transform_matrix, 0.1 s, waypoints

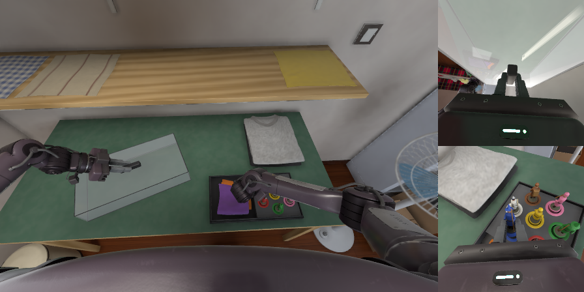R 454 -199 70, 45 -57 -69, -79 -61 -2, 18. L 458 361 215, 29 -65 -71, 91 41 -1, 18. Base. Head 0 54. Camera 129 3 820, 58 0 -82, 0 -100 0
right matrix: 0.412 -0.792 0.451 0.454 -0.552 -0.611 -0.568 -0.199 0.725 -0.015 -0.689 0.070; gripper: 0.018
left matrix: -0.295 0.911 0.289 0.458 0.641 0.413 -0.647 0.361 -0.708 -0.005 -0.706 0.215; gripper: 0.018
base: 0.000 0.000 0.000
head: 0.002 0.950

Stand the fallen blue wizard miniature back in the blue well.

right matrix: 0.397 -0.761 0.513 0.452 -0.462 -0.648 -0.605 -0.199 0.793 0.003 -0.609 0.061; gripper: 0.015
left matrix: -0.294 0.911 0.290 0.457 0.639 0.413 -0.649 0.361 -0.711 -0.005 -0.704 0.217; gripper: 0.000
base: 0.000 -0.001 0.000
head: 0.004 0.951
